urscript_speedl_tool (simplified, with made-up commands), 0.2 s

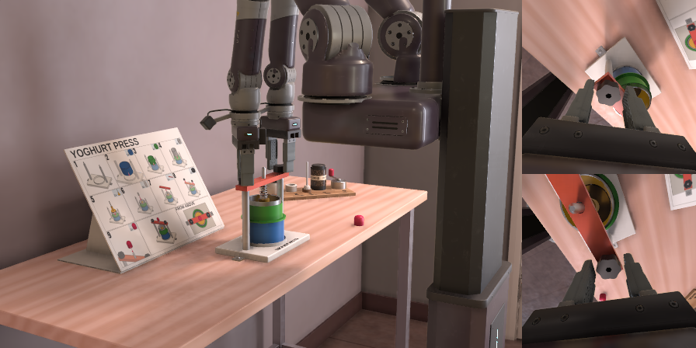R 46 320 1688, 0 100 0, -71 0 70, 44. L -37 321 1548, 0 100 0, -17 0 99, 44. Base. Camera 506, 0 20 98, 100 0 0

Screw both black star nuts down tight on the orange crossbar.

right: speedl(in_tool([0.003, 0.002, 0.004, 0.00, -0.01, -2.08]), a=5)
right: rq_move(135)
left: speedl(in_tool([0.000, 0.000, 0.000, 0.00, 0.01, -2.08]), a=5)
left: rq_move(135)
set_base([0.000, 0.000, 0.00])
